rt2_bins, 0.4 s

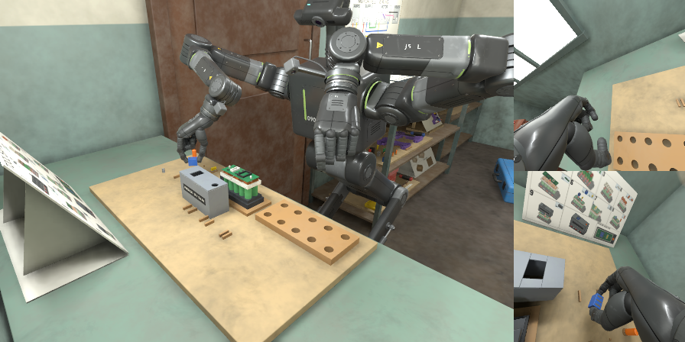R 501 -169 90, 2 0 -100, 82 -57 2, 11, tips 15 29 124, 15 65 125, 7 44 63, -10 41 57, -22 41 51. L 483 284 210, 0 0 -100, -86 -50 0, 21, tips 16 -22 106, 17 -72 107, 6 -44 74, -10 -40 66, -21 -39 60. Base. Camera 952 608 468, -61 -67 -43, -74 68 -1

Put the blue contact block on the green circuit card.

0 120 192 150 135 112 178 255 128 128 128 128 128 128 128 128 128 128 129 127 128 128 128 128 128 128 128 128 128 200 128 128 128 128 128 128 128 128 128 128 128 128 128 128 128 128 128 128
